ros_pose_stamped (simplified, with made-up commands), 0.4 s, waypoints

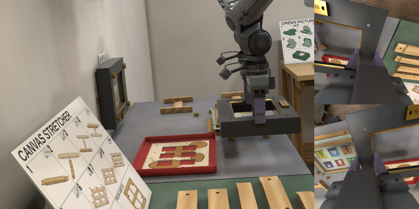R 298 20 1009, 1 0 -100, 0 100 0, 44. L 297 262 1010, 0 0 -100, -1 100 0, 44. Base. Camera 431 1524 1349, 11 -97 -22, -99 -9 -10
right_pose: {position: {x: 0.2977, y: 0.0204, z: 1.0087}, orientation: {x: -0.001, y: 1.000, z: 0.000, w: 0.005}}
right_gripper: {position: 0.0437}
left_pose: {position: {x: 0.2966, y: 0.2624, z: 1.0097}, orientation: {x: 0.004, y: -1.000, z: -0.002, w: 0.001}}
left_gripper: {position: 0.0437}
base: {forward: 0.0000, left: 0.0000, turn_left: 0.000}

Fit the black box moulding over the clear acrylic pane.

right_pose: {position: {x: 0.3148, y: -0.1294, z: 1.0094}, orientation: {x: -0.002, y: 1.000, z: -0.002, w: 0.001}}
right_gripper: {position: 0.0336}
left_pose: {position: {x: 0.3138, y: 0.1117, z: 1.0112}, orientation: {x: 0.002, y: -1.000, z: 0.002, w: 0.000}}
left_gripper: {position: 0.0336}
base: {forward: -0.0001, left: 0.0000, turn_left: 0.000}
